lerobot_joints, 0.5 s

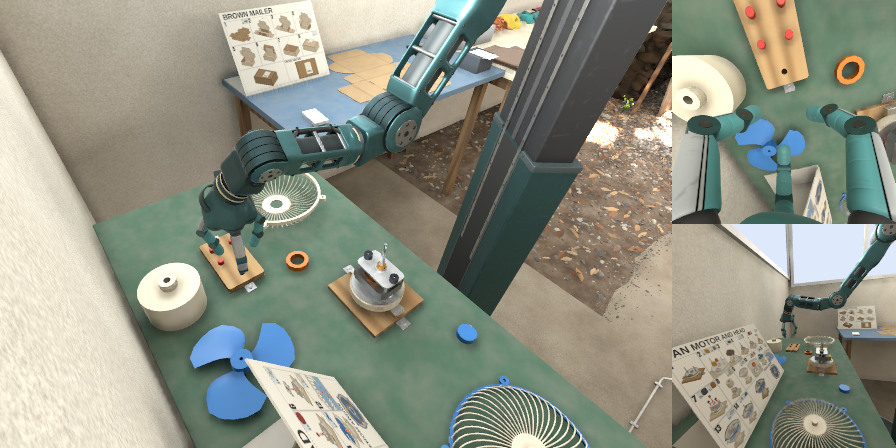R joints -33 29 72 -27 -72 -135, 535 238 923, -1 0 -100, -98 19 1, 60, tips 0 -38 152, 33 19 152, -33 19 153. Torso joints 786. Base. Camera 388 734 1479, -6 -72 -69, -100 4 5
{"j1.pos": -32.9, "j2.pos": 28.9, "j3.pos": 72.3, "j4.pos": -27.4, "j5.pos": -72.3, "j6.pos": -134.6, "grip.pos": 41, "thumb_x.pos": 0.0, "thumb_y.pos": -38.4, "thumb_z.pos": 152.4, "index_x.pos": 33.2, "index_y.pos": 19.1, "index_z.pos": 152.4, "middle_x.pos": -33.0, "middle_y.pos": 19.1, "middle_z.pos": 152.7, "t1.pos": 785.7, "forward.pos": 0.0, "left.pos": 0.0, "turn_left.pos": 0.0}

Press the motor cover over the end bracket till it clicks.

{"j1.pos": -33.2, "j2.pos": 28.5, "j3.pos": 73.4, "j4.pos": -27.6, "j5.pos": -72.9, "j6.pos": -134.6, "grip.pos": 41, "thumb_x.pos": 0.0, "thumb_y.pos": -38.5, "thumb_z.pos": 152.4, "index_x.pos": 33.3, "index_y.pos": 19.1, "index_z.pos": 152.3, "middle_x.pos": -33.2, "middle_y.pos": 19.1, "middle_z.pos": 152.6, "t1.pos": 785.7, "forward.pos": 92.7, "left.pos": -3.8, "turn_left.pos": -5.1}
